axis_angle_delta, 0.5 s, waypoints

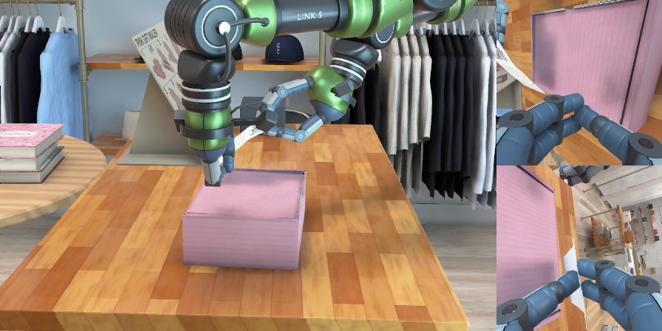R 360 312 167, 65 67 -37, 40 12 91, 0, tips 0 -6 144, 12 5 146, -12 7 146. L 363 483 140, 20 -68 -70, -20 67 -71, 0, tips 0 4 144, 12 -5 146, -12 -4 146. Base. Camera -69 1387 422, 38 -89 -27, -92 -40 0

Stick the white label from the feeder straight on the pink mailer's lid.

right position: -0.9 2.8 0.2; rotation: -0.17 0.99 0.00 0.8; thumb: 0.0 1.0 -0.5; index: 0.0 -1.1 -0.6; middle: 0.0 -0.9 -0.4
left position: 0.0 0.0 0.0; thumb: 0.0 -0.1 0.0; index: 0.0 0.1 0.0; middle: 0.0 0.1 -0.1
base: 0.0 0.0 0.0
